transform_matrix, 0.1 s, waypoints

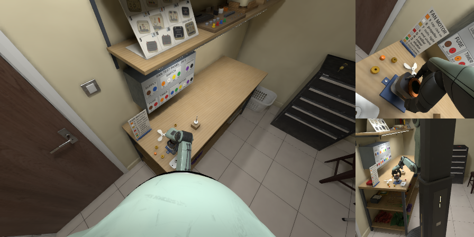R 584 77 92, 17 -13 -98, 61 79 0, 44, tips 19 13 148, 19 99 150, 8 52 89, -13 49 79. Base. Head 5 52. Camera 105 6 978, 61 5 -79, 9 -100 0
matrix: -0.772 0.613 0.165 0.584 0.600 0.790 -0.128 0.077 -0.209 0.000 -0.978 0.092; gripper: 0.044; thumb: 0.019 0.013 0.148; index: 0.019 0.099 0.150; middle: 0.008 0.052 0.089; ring: -0.013 0.049 0.079
base: 0.000 0.000 0.000
head: 0.087 0.908

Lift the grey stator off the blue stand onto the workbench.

matrix: -0.772 0.613 0.166 0.584 0.600 0.790 -0.128 0.077 -0.209 0.000 -0.978 0.093; gripper: 0.035; thumb: 0.019 0.019 0.148; index: 0.019 0.095 0.150; middle: 0.007 0.053 0.089
base: -0.001 0.000 0.000
head: 0.089 0.908
